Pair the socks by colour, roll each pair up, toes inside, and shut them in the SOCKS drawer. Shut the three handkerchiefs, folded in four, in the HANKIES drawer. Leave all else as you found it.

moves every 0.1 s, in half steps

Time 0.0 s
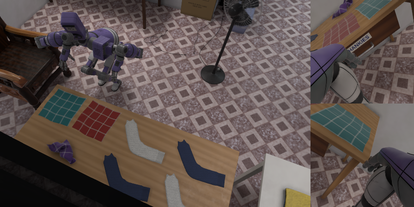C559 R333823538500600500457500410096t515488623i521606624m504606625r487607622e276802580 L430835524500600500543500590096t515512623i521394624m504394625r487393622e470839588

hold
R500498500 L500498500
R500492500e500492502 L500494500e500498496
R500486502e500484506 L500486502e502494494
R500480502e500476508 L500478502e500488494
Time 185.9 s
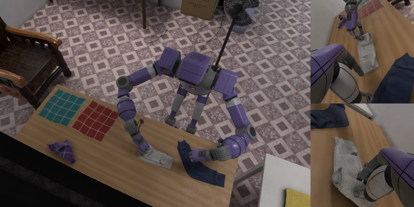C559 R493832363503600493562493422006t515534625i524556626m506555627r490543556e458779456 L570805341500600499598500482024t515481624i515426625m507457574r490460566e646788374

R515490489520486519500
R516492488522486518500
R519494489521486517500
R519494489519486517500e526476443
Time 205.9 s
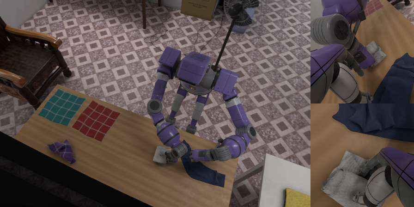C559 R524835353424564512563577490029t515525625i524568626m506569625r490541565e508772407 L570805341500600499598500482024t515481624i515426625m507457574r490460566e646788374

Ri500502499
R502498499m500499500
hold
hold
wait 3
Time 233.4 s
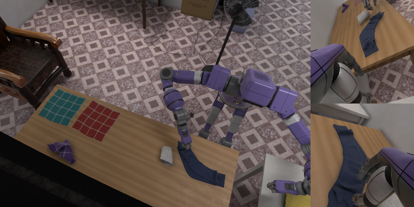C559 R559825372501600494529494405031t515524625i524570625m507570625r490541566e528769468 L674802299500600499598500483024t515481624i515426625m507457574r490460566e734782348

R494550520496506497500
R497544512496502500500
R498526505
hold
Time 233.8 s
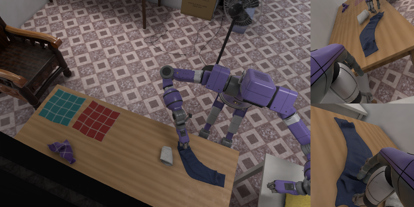C559 R558833375502600491527491404031t515524625i524570625m507570625r490541566e529768471 L674802299500600499598500483024t515481624i515426625m507457574r490460566e734782348

hold
hold
R502508499
R504518498
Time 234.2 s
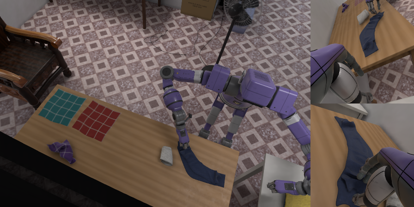C559 R558835375502600492527491404031t515524625i524570625m507570625r490541566e529769471 L674802299500600499598500483024t515481624i515426625m507457574r490460566e734782348

R505522497
R505522497
R504522500
R504520500
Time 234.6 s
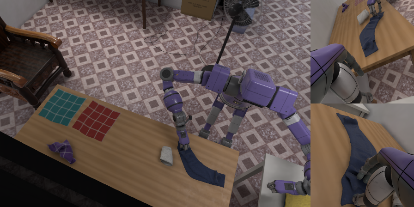C559 R559839375502600492527491404031t515524625i524570625m507570625r490541566e529771470 L674802299500600499598500483024t515481624i515426625m507457574r490460566e734782348

R502512499
hold
R500500500
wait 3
R500502500
R500504500
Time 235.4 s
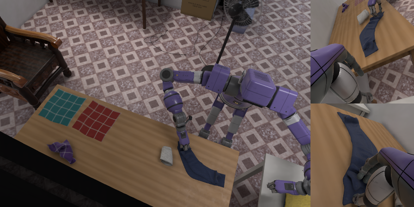C559 R559840375502600491527491404031t515524625i524570625m507570625r490541566e529772469 L674802299500600499598500483024t515481624i515426625m507457574r490460566e734782348

R500504500
R500504500
hold
R500504500
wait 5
Rt500503499i500499500m500499500
R501504497t500506500i500495500m500496500
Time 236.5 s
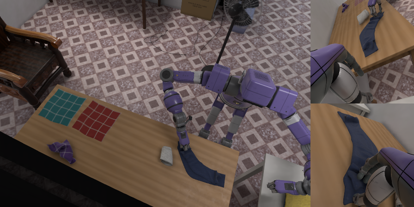C559 R559841375502600492527491404029t515525624i524569625m507570625r490541566e529773469 L674802299500600499598500483024t515481624i515426625m507457574r490460566e734782348

R502504495
R501502493i500495500m500496500
R501502493t500504500i500495500m500496500
R501502493t500504500i500495500m500496500
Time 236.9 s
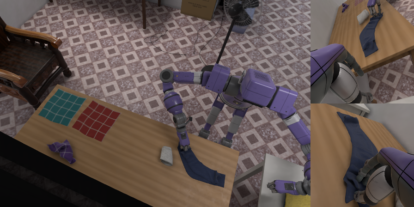C559 R560841373502600492527491404018t515530625i524563625m507564625r490541566e529774468 L674802299500600499598500483024t515481624i515426625m507457574r490460566e734782348

R501502493t500505500i500495500m500496500
R503502492t500505500i500494500m500496500
R503502492t500505500i500494500m500496501
R502502495t500505500i500494500m500496501
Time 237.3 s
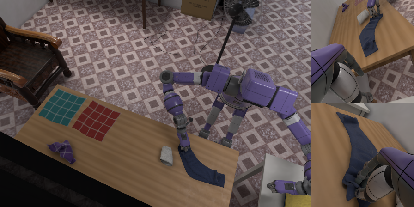C559 R560841372502600491527491404006t515536625i524556626m507558625r490541566e529775467 L674802299500600499598500483024t515481624i515426625m507457574r490460566e734782348

R502502495t500505500i500494500m500495500
R502504495t500505500i500494500m500494500
Rt500506500i499493499m500494500
R500502500t500507499m500494499
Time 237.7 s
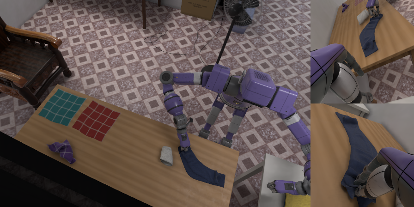C559 R560841371502600491527491404000t515537626i524551626m507553626r490541566e529776466 L674802299500600499598500483024t515481624i515426625m507457574r490460566e734782348

Rt500504498m499493499
Rt501511496i498495498m499495497r500500499
Rt502519493i497492497m499492496r500500497
Rt503528489i496489495m499490493
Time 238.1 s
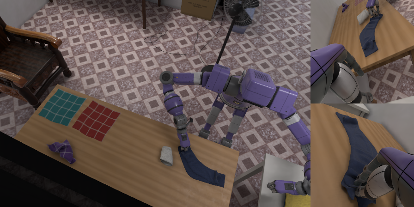C559 R560841371502600491527491404000t515537625i524550626m507552626r490541564e529776466 L674802299500600499598500483024t515481624i515426625m507457574r490460566e734782348

Ri496488495r500500497
Rm498489494r500500497
Rr500500497
Rr500500497
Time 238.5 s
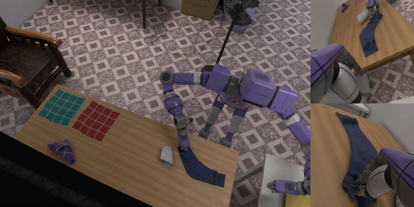C559 R561841371502600491527491404000t514538625i522551626m506552626r490541561e529776466 L674802299500600499598500483024t515481624i515426625m507457574r490460566e734782348

R498504501r500501497
hold
Rr500501497
hold
Rr500501498
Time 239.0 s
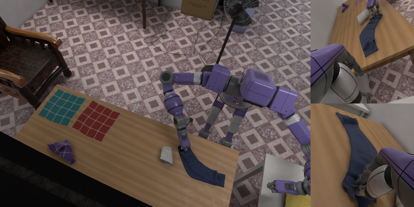C559 R561841371502600491527491404000t514538625i522551626m506552626r490542556e529776466 L674802299500600499598500483024t515481624i515426625m507457574r490460566e734782348

hold
hold
hold
R499496498507500501500
R498486496512500503500
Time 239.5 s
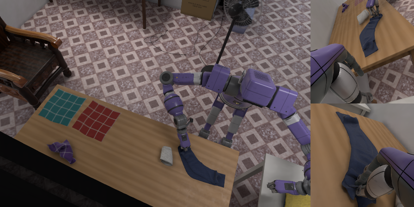C559 R560840371502600495527494404000t514538625i522551626m506552625r490543556e529776465 L674802299500600499598500483024t515481624i515426625m507457574r490460566e734782348

R501476493517500503500
R504468489522498505500
R503468483526498508500
R505472478530500508500
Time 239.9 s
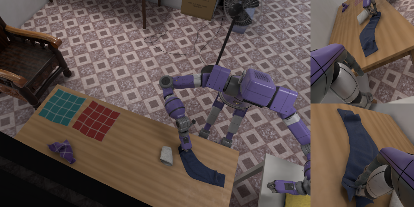C559 R561834369497599512527512405000t514538625i522551626m506551625r490543556e529778457 L674802299500600499598500483024t515481624i515426625m507457574r490460566e734782348

R508478474531500510500
R510482469531500510500
R510488464531500510500
R511492462530500508500
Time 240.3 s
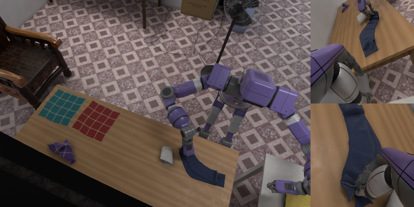C559 R562830362491593535526536410000t514538625i522551626m506551625r490543556e530782438 L674802299500600499598500483024t515481624i515426625m507457574r490460566e734782348

R511498462531500510500
R512504464529500511500
R512508464529500511500
R511512462528500509500
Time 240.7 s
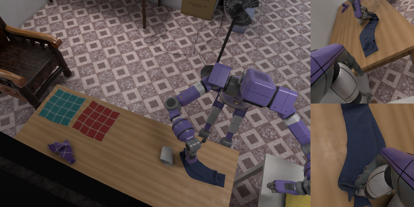C559 R565831355485582556522557421000t514538625i522551626m506551625r490543556e537783418 L674802299500600499598500483024t515481624i515426625m507457574r490460566e734782348

R510518464526500508500
R510522469523498507500
R508522474516498506500
R506518480511500504500
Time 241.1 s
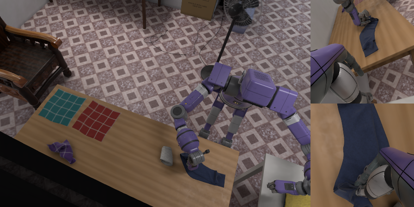C559 R566835349482571568520570431000t514538625i522551626m506551625r490543556e546783404 L674802299500600499598500483024t515481624i515426625m507457574r490460566e734782348

R502512490
hold
hold
hold
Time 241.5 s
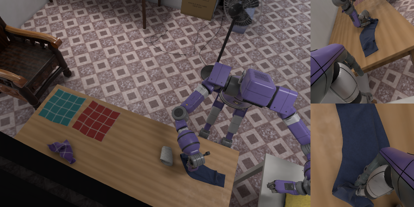C559 R566836349482571568520571432000t514538625i522551626m506551625r490543556e548784402 L674802299500600499598500483024t515481624i515426625m507457574r490460566e734782348

hold
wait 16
R503500496
R504500494t503518493i500493497m500496497r500499502
R503500492t502503497i502505499m500506499r500498506
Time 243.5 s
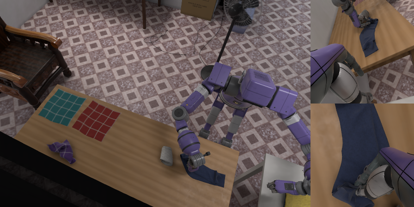C559 R567836348482571568520571432000t514538625i523551626m506551625r490542556e548784401 L674802299500600499598500483024t515481624i515426625m507457574r490460566e734782348

R503500492t501492499i501512500m500513500r500497507
R503500492t500489500i500517501m500513501r500498507
R503500492t500489501i500511500r500500505
R502500495t500496500i500503499m500503500
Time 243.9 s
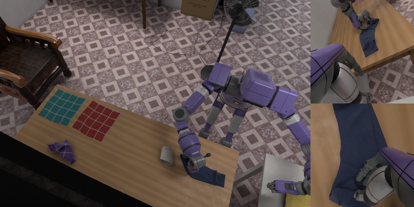C559 R567836346482571568520571432021t515529624i524566626m506565625r490540565e550783400 L674802299500600499598500483024t515481624i515426625m507457574r490460566e734782348

Ri500499499
Ri500499500m500499500
hold
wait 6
R504500485t500495500i500505500m500506500
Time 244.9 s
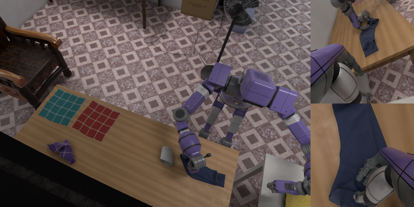C559 R568836346482571568520571432021t515529624i524565625m506565625r490540566e550783399 L674802299500600499598500483024t515481624i515426625m507457574r490460566e734782348

R507496468
R511484457494500501500m500504500
R512470459486500498500
R508464474478498495500
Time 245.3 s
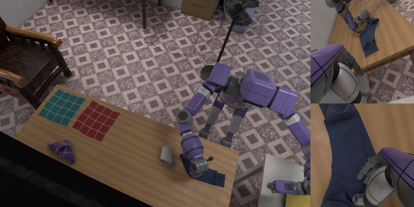C559 R570832337482575563521566428031t515524624i524570625m506570625r490540566e554781394 L674802299500600499598500483024t515481624i515426625m507457574r490460566e734782348

R501462493473498495500e464488530
R497464508472500493500
R496468515472500491500
R495476518473500490500
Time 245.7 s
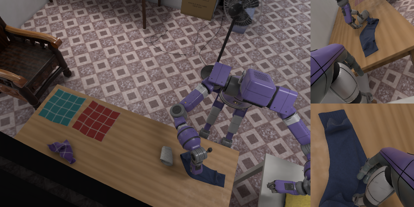C559 R570825338486588545524547415031t515524624i524570625m506570625r490540566e545780403 L674802299500600499598500483024t515481624i515426625m507457574r490460566e734782348

R494480520473502490500
R493486523473502490500
R493492523472500491500
R492498521472500493500
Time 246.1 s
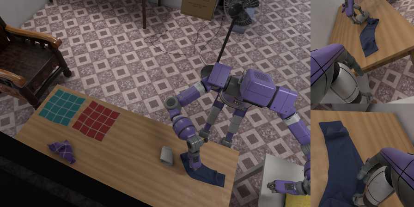C559 R568822342492596525526526407031t515524624i524570625m506570625r490540566e537782417 L674802299500600499598500483024t515481624i515426625m507457574r490460566e734782348

R493500523474500492500
R493500523473500490500
R492500526472500491500
R490500527472500491500
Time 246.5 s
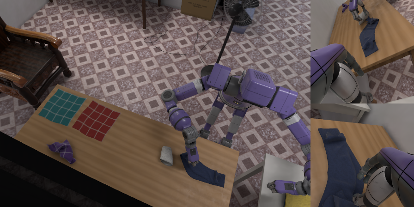C559 R567822347498600504527505404031t515524624i524570625m506570625r490540566e532784433 L674802299500600499598500483024t515481624i515426625m507457574r490460566e734782348

R491502528473500490500
R491502528472500491500
R491502528472500491500
R493502528472500491500
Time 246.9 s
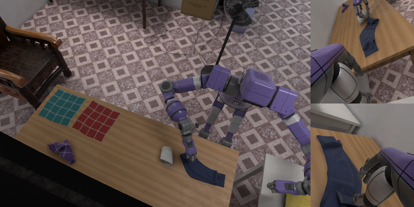C559 R565822352504598483527482405031t515524624i524570625m506570625r490540566e530783450 L674802299500600499598500483024t515481624i515426625m507457574r490460566e734782348

R493504528472500493500
R491506528474500492500
R491508528473500490500
R492512526474500492500
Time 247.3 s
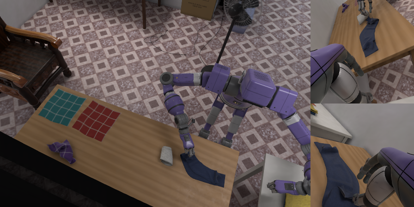C559 R564823357510592463525462411031t515524624i524570625m506570625r490540566e530778465 L674802299500600499598500483024t515481624i515426625m507457574r490460566e734782348

R494516520477500493500
R494514516481500493500
R497512512487500495500
R499508507493500499500
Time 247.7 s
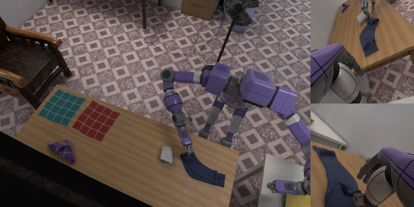C559 R563826360513587452523450416031t515524624i524570625m506570625r490540566e531776471 L674802299500600499598500483024t515481624i515426625m507457574r490460566e734782348

hold
R500500500
hold
R500500500t500497500i500503500m500503500
R498504501499500498500t500491500i500508500m500508500
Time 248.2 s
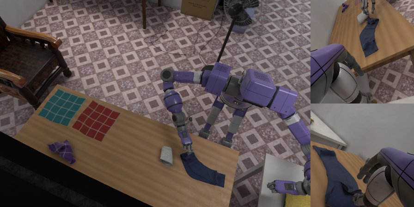C559 R563826360513587452523450417032t515523624i524571625m506570625r490540566e531776472 L674802299500600499598500483024t515481624i515426625m507457574r490460566e734782348

R497510504497500499500t500492500m500508500
R497516504495500498500
R496520502493500499500
R496522502492500497500
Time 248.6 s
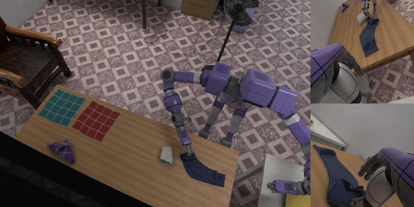C559 R563829361514585449523447418047t515516624i524578625m506578625r490540566e532778473 L674802299500600499598500483024t515481624i515426625m507457574r490460566e734782348

R498524501492500497500
R499524498495500498500
R502524495
R504520489
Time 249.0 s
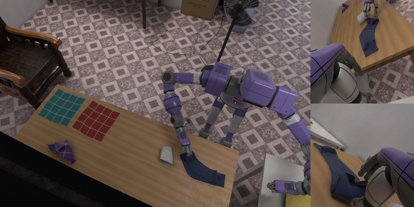C559 R563834360516582445522443421048t515515624i524578625m506578625r490540566e533783473 L674802299500600499598500483024t515481624i515426625m507457574r490460566e734782348

R504514485
R504512485
R503508488
hold
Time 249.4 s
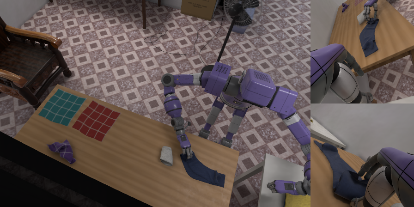C559 R563837357516582445522443421048t515515624i524578625m506578625r490540566e534786470 L674802299500600499598500483024t515481624i515426625m507457574r490460566e734782348

hold
hold
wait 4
R502502499t500504500i500497500m500496500
Rt500505500i500495500m500495500
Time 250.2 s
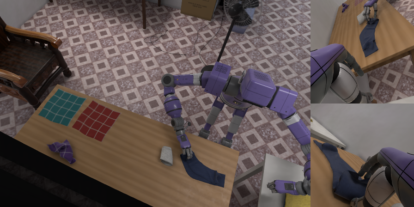C559 R564837357516582445522443421046t515516624i524577625m506578625r490540566e534787470 L674802299500600499598500483024t515481624i515426625m507457574r490460566e734782348

R499504498t500505500i500495500m500495500
R499504498t500504500i500495500m500495500
R501502497t500504500i500495500m500495500
R501502497i500495500m500495500
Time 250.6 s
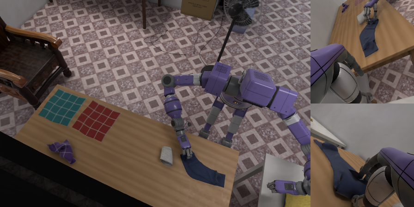C559 R564838357516582445522443421034t515522624i524570625m506571625r490540566e534787469 L674802299500600499598500483024t515481624i515426625m507457574r490460566e734782348

Rt500504500i500495500m500495500
R502502499t500504500i500495500m500495500
R501502497t500504500i500495500m500495500
R501504497t500504500i500495500m500495500
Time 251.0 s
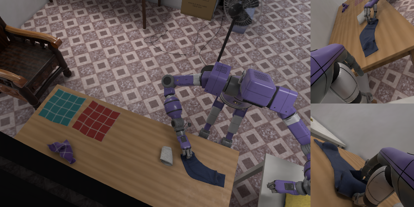C559 R564838356516582445522443421024t515526624i524564625m506565626r490540566e534788469 L674802299500600499598500483024t515481624i515426625m507457574r490460566e734782348

Rt500504500i500495500m500494500
R500502500t500505500i500495500m500494500
R499502498t500505500i500494500m500494500
R501504497t500505500i500494500m500494500
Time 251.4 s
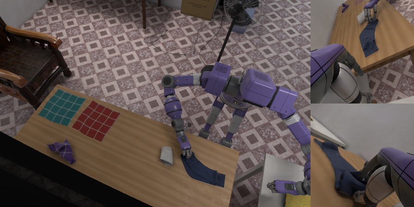C559 R564839356516582445522443421014t515530625i524559626m506558626r490540566e534788469 L674802299500600499598500483024t515481624i515426625m507457574r490460566e734782348

Rt500506499i500493499m500494499
R500504500t500507499i500493499m500493499
Rt500503499i499493499m500493499
Ri499493499m500493499
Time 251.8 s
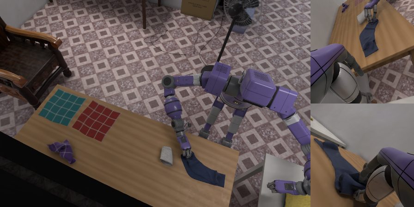C559 R564839356516582445522443421009t515530625i525554626m506554627r490540566e534789469 L674802299500600499598500483024t515481624i515426625m507457574r490460566e734782348

Rt500505499i498496499m500496498
Rt501511498i498495498m499495497r500500499
Rt501516496i498493497m499493496r500500497
R500504500500500500500t502518495i498493497m499492495
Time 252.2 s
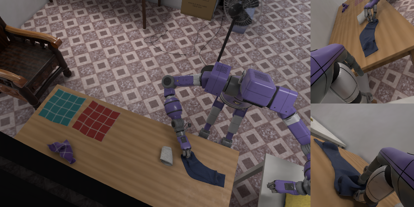C559 R564839356516582445522443421007t514529625i524551626m506553627r490540565e534789469 L674802299500600499598500483024t515481624i515426625m507457574r490460566e734782348

Rr500500497
Rm499492496r500500497
R499502498
R499500498505498502500r500500497
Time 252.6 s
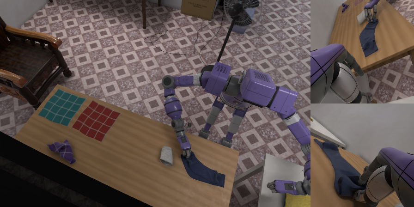C559 R564839356516582445522443421007t514529625i523550626m506553626r490540561e534789468 L674802299500600499598500483024t515481624i515426625m507457574r490460566e734782348

R500498496511498504500
R499492494516498506500r500501497
R501488493520498506500
R500488491523498507500r500501498
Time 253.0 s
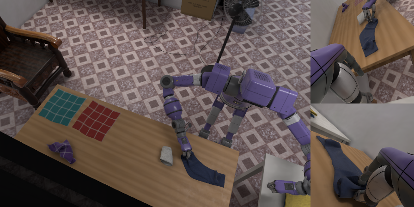C559 R564838355514588455525453415007t514529625i523550625m506552626r490541558e531782464 L674802299500600499598500483024t515481624i515426625m507457574r490460566e734782348

R501488488527498510500r500501498e483464459
R503488488528496509500e487472458
R505488487528496509500r500501499
R505490487529496511500
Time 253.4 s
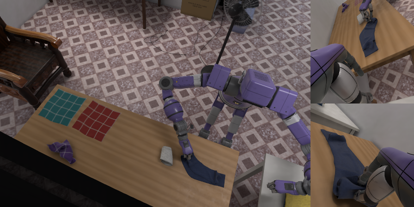C559 R564836353508596475530473408007t514529625i523549625m506552626r490542556e528777455 L674802299500600499598500483024t515481624i515426625m507457574r490460566e734782348

R505490487527494511500
R507492486527494510500
R506492484527494510500
R505494482527494511500
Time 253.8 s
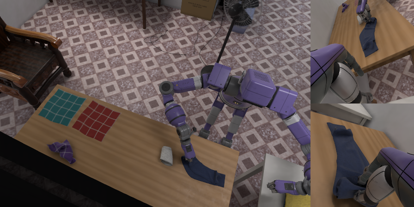C559 R565834351501600495535495406007t514529625i523549625m506551626r490543556e528777443 L674802299500600499598500483024t515481624i515426625m507457574r490460566e734782348

R508494483527494511500m500493497
R509494482527494511500
R508496483527494511500
R508498483527494511500
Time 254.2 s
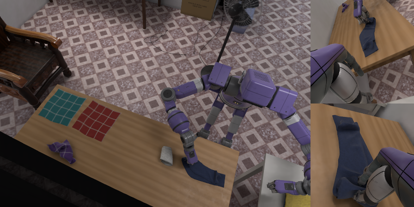C559 R566833348492598516539518410006t514528625i523548625m506551626r490543556e530776429 L674802299500600499598500483024t515481624i515426625m507457574r490460566e734782348

R508500483526494512500m499493497
R508502483526494512500t502520495
R508504483526494512500
R506506484527492514500
